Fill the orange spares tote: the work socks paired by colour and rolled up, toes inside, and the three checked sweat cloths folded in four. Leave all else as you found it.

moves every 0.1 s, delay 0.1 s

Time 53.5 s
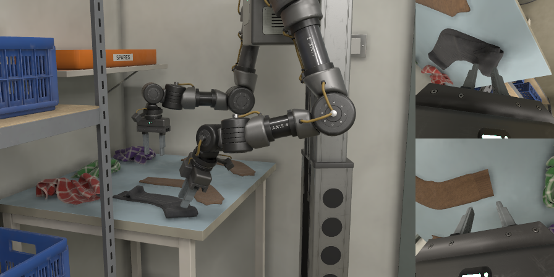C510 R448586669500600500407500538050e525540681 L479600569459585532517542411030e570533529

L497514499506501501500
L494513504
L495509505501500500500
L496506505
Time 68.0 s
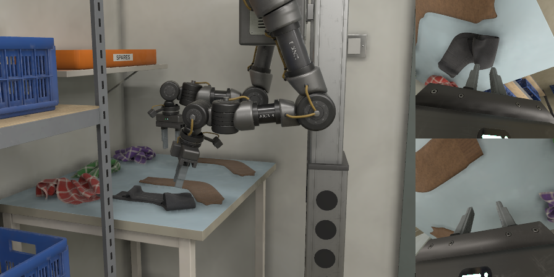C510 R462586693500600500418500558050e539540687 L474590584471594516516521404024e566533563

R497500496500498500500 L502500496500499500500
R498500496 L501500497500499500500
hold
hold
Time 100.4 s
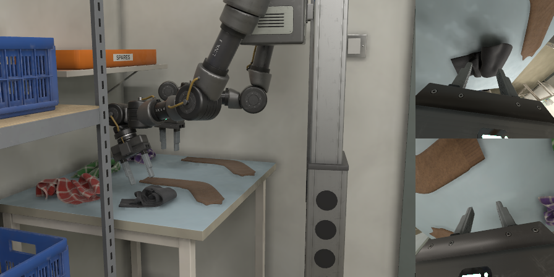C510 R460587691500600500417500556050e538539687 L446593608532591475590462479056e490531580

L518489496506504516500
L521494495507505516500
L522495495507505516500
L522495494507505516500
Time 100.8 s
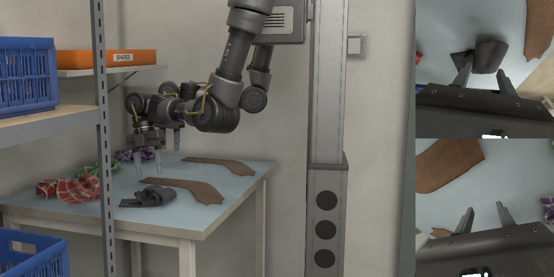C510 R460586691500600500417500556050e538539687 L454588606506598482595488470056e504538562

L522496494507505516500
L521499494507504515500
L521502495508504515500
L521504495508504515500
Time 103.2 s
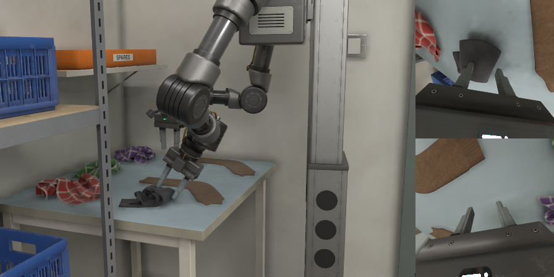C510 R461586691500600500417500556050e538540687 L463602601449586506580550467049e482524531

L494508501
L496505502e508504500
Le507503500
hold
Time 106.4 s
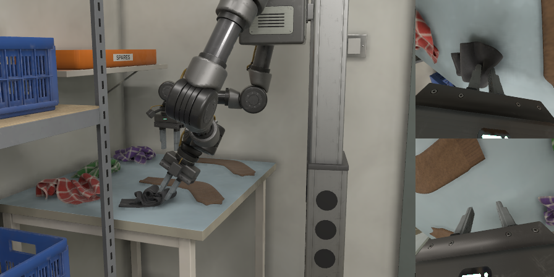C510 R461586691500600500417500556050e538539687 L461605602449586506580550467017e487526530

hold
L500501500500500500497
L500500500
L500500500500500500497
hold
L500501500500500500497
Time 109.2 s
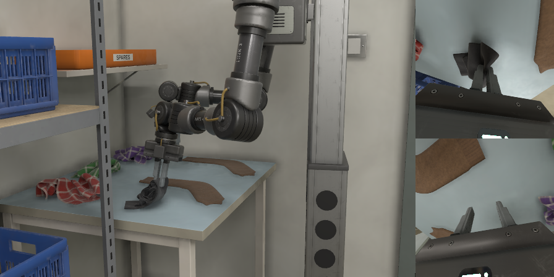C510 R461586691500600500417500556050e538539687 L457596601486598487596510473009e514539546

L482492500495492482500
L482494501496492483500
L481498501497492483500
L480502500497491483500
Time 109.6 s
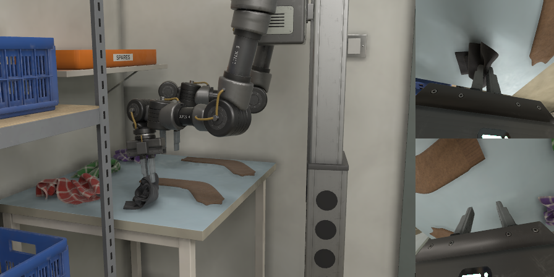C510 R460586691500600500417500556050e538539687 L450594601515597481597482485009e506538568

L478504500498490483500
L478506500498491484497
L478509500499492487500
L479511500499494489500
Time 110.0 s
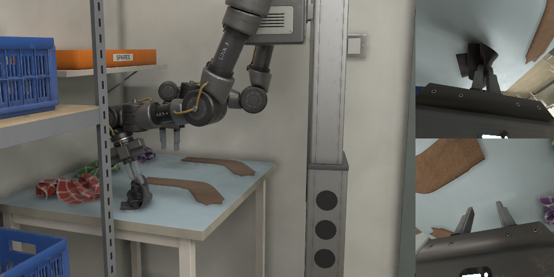C510 R460586691500600500417500556050e538539687 L443596601536591481593463496009e494533576

L482511500500495492500
L487509500500496494500
L492506500500497496500
L495503500
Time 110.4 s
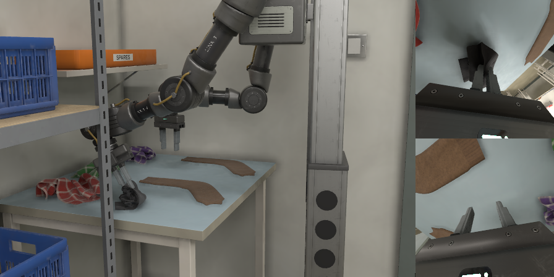C510 R460586691500600500417500556050e538539687 L436600601548586484588452502008e477523583

hold
L499501499500500500500
hold
hold
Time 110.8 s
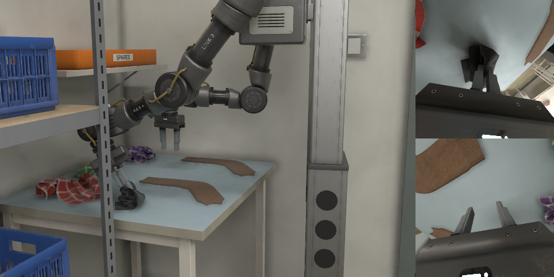C510 R461586691500600500417500556050e538539687 L435600601548586484587452503008e475521584

hold
L498501500
L495501500
L490502500500500499500
L488503500
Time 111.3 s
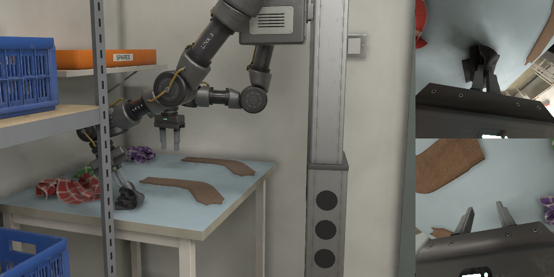C510 R461586691500600500417500556050e538539687 L435600601548586484587452503008e474520584

L487504500500500501500
L487504500500500503500
L489504500500500505500
L491503500500500505500
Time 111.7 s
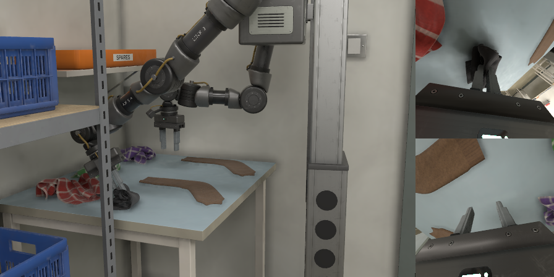C510 R460586691500600500417500556050e538539687 L429602601547587484588453503008e463510587

L495503500
L496502500500500502500
hold
hold
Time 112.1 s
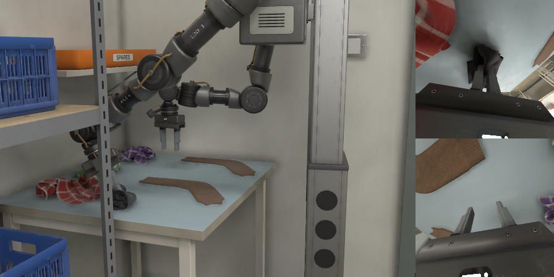C510 R461586691500600500417500556050e538539687 L427602601544588484590456503008e463510587

hold
hold
hold
hold
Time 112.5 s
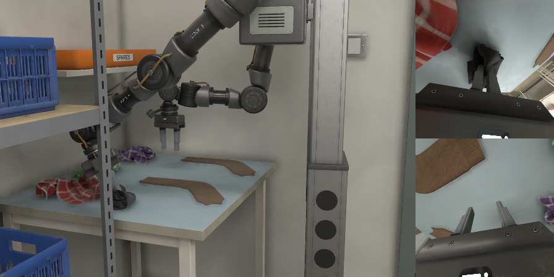C510 R461586691500600500417500556050e538539687 L427602601544588484590456503008e463510587

hold
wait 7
L502500500500500500525
L503499500
L504500500
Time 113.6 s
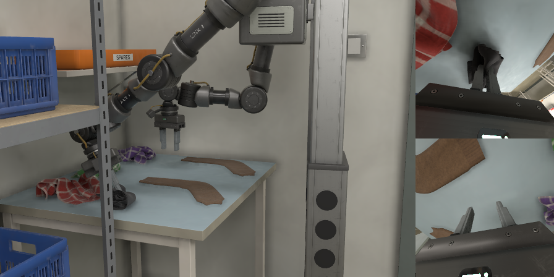C510 R461586691500600500417500556050e538539687 L427602601544588484590456502018e465512586

L503500499
hold
hold
hold
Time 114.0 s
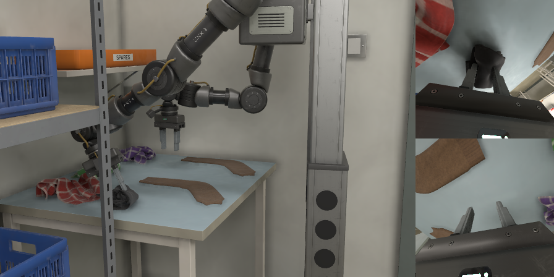C510 R460586691500600500417500556050e538539687 L428602601544588484590456503033e467514586

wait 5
L497497500500500502500
L493494500500500505500
L489489500500500508500
L487486499500500510500
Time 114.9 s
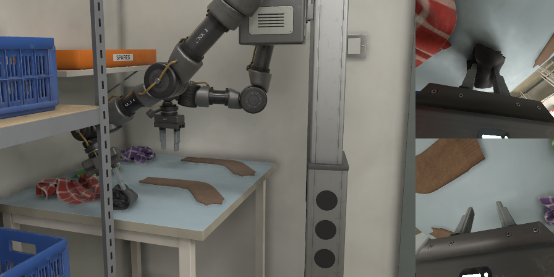C510 R460587691500600500417500556050e538539687 L427601601541590484591459503033e469516585

L491484499502501512500
L498483499503502513500
L504482500505503514500
L507482500505504514500
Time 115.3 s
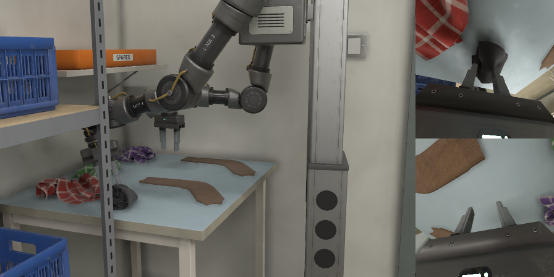C510 R460587691500600500417500556050e538539687 L424594601524596486597475500033e482527578

L512487501507505514500
L515492501509505512500
L515496501508505510500
L511497501506504507500
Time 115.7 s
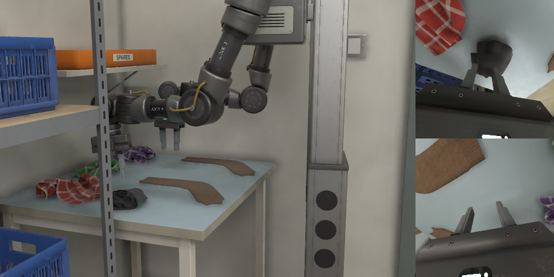C510 R461586691500600500417500556050e538539687 L428589601506600495599493493033e497535572

L507498501504502505500
L504499501
L502499501501500501500
hold
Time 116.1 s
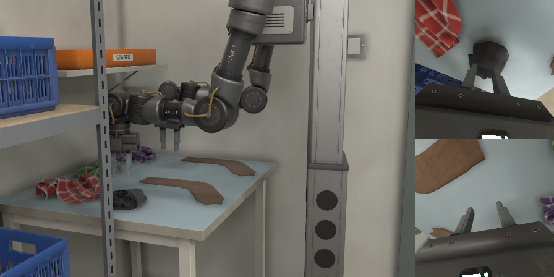C510 R460586691500600500417500556050e538539687 L431588601500600500599500490033e502537571

L500500500
hold
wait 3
L501501499498500500540
L503503497496499500540
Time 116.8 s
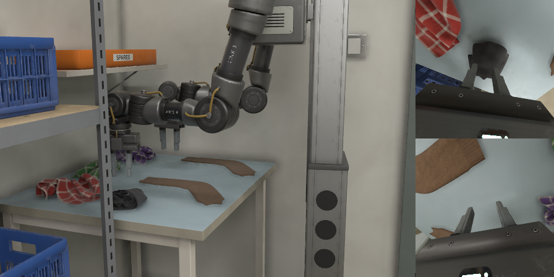C510 R460586691500600500417500556050e538539687 L431588601500600500599500490033e502537571

L504505496494498501540
L504506495493497501540
L504506495493497501540
L503504496494498500539
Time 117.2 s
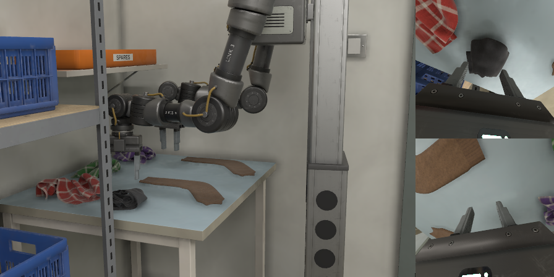C510 R461586691500600500417500556050e538539687 L432590600499600491600500492079e501537567

L502503497496498500500
L501501499498499500500
hold
hold
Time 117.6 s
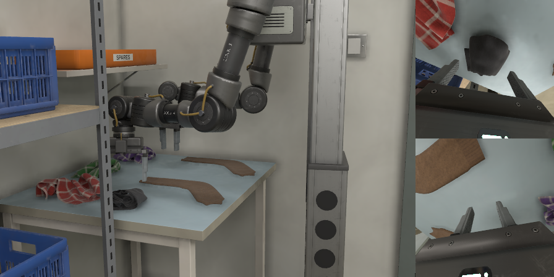C510 R460586691500600500417500556050e538539687 L433591599499599486600500494110e499536565

hold
L500505500499500500500
L501511500
L501519499498499500500
L501524499
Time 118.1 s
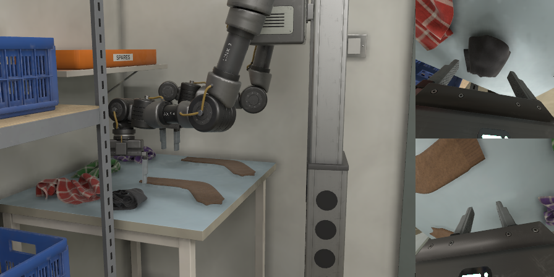C510 R460586691500600500417500556050e538539687 L433595599499599485600500495110e499536565

L501526499498499501500
L501526500
L501522500499499500500
L500516500e496499501
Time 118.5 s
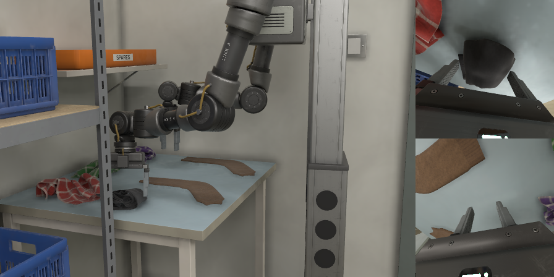C510 R460586691500600500417500556050e538539687 L433604599499599483600500496110e498536566

L500510500500500500500
L500506500
hold
hold
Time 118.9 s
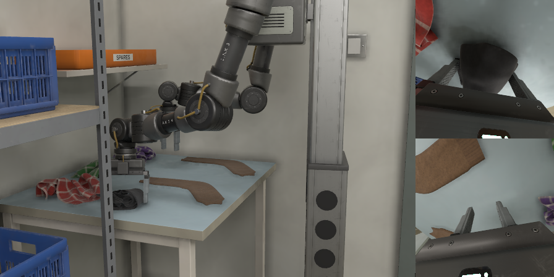C510 R460586691500600500417500556050e538540687 L434608599499598483600500496110e497536567

hold
L500501500500500500497
hold
hold
L500501499500500500497
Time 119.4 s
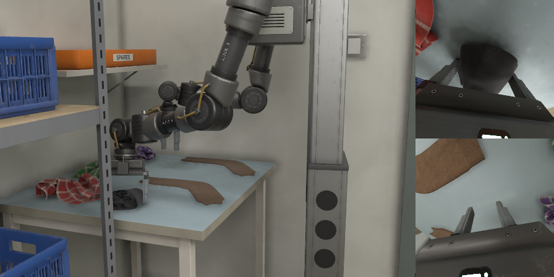C510 R460586691500600500417500556050e538540687 L433608599499598483600500496107e497536566

hold
L500501500500500500497
hold
L501500500500500499497
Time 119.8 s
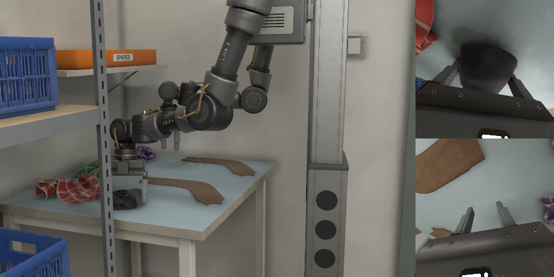C510 R461586691500600500417500556050e538540687 L433608599499598483600501496101e497536566

hold
L500501500500500499497
L500501500
L500501500500500500497
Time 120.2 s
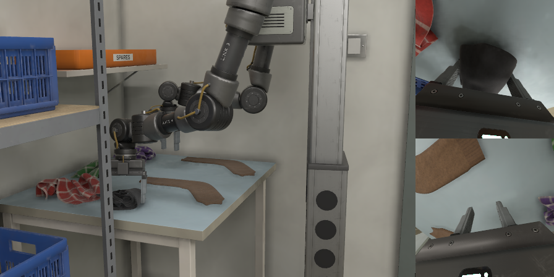C510 R461586691500600500417500556050e538540687 L433608599499599483600500496095e497536567

hold
L500501500500500500497
hold
L501500500500500499497
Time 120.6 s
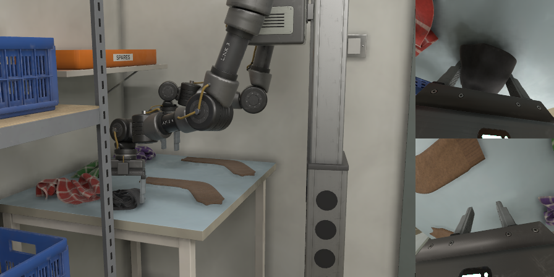C510 R461586691500600500417500556050e538540687 L433608599499599483600501496090e497536566

hold
L500501500500500499497
hold
L500501499500500500497
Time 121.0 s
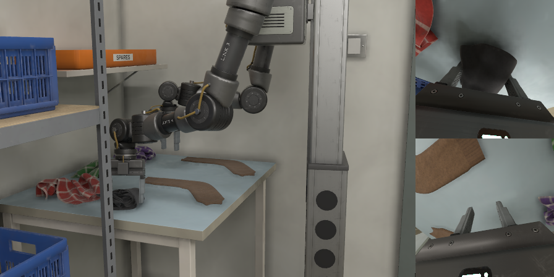C510 R461586691500600500417500556050e538540687 L433608599499599483600500496084e497536567

hold
L500501500500500500497
hold
L500501500500500500497
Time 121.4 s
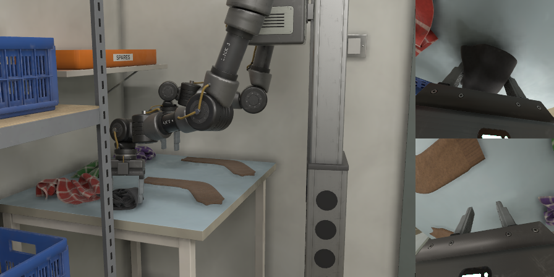C510 R461586691500600500417500556050e538540687 L433608599499599483600501496078e497536566

hold
L500500499500500499497
hold
L500501500500500499497
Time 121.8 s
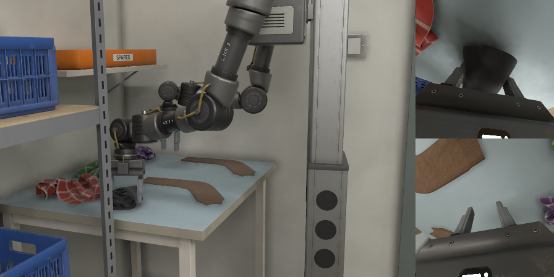C510 R461586691500600500417500556050e538540687 L433608599499599483600500496073e497536567

hold
L501501500500500500497
hold
L500501500500500500497
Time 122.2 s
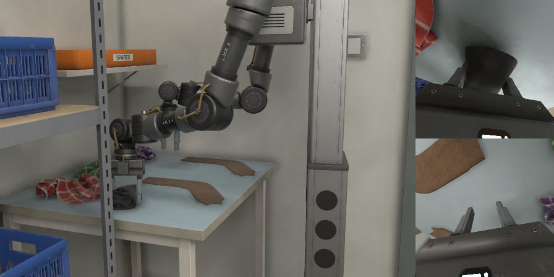C510 R461586691500600500417500556050e538540687 L434608599499599483600500496067e497536566

hold
L500501500499500500497
hold
L500501500500500499497
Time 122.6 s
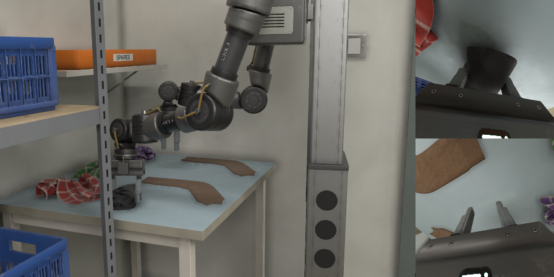C510 R461586691500600500417500556050e538540687 L433608599499598482600501496062e497536566

hold
L501501500500500500497
L501501499500500500500
L500501499500500500497
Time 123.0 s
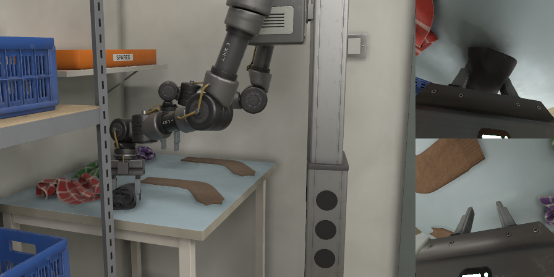C510 R461586691500600500417500556050e538540687 L434608599499598483600501496057e497536567

hold
L500501500500500500497
hold
L500501500500500499497
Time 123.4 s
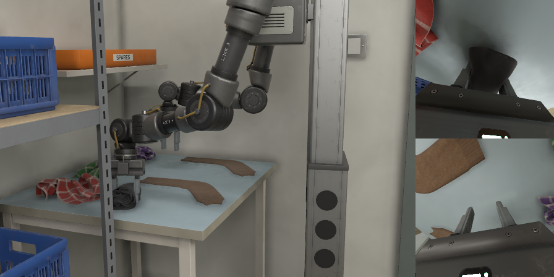C510 R461586691500600500417500556050e538540687 L433608599499599483600501496052e497536566

hold
L501501500500500500497
hold
L500501500500500500497
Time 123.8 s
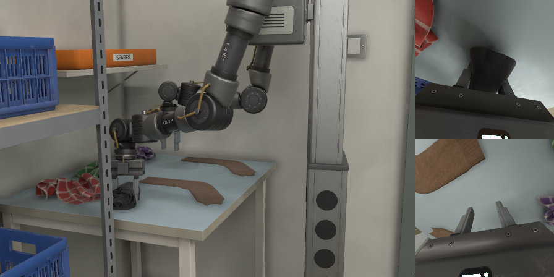C510 R461586691500600500417500556050e538540687 L434608599499599483600501496047e497536567

hold
L500501500500500499497
hold
L500501499500500500497
